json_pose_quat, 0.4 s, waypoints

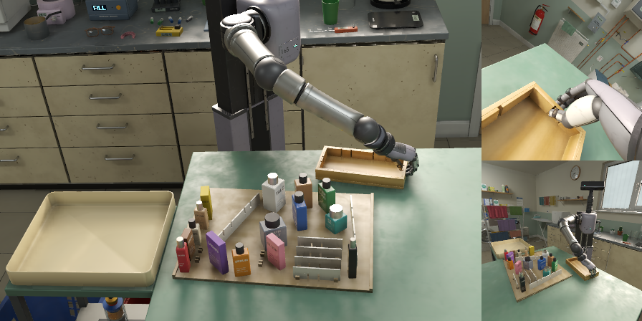R 627 -45 35, -9 25 -96, 77 63 9, 3, tips 14 31 104, 17 47 105, 5 46 105, -10 45 102. Base. Camera 1489 -1272 1102, -66 50 -57, 65 76 -8
{"arm": {"position": [0.627, -0.045, 0.035], "rotation": [0.095, -0.419, -0.898, -0.095], "gripper": 0.003, "thumb": [0.014, 0.031, 0.104], "index": [0.017, 0.047, 0.105], "middle": [0.005, 0.046, 0.105], "ring": [-0.010, 0.045, 0.102]}, "base": [0.000, 0.000, 0.000]}

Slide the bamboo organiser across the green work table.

{"arm": {"position": [0.639, -0.041, 0.036], "rotation": [0.095, -0.419, -0.898, -0.094], "gripper": 0.000, "thumb": [0.015, 0.065, 0.084], "index": [0.016, 0.026, 0.095], "middle": [0.004, 0.035, 0.099], "ring": [-0.010, 0.042, 0.100]}}
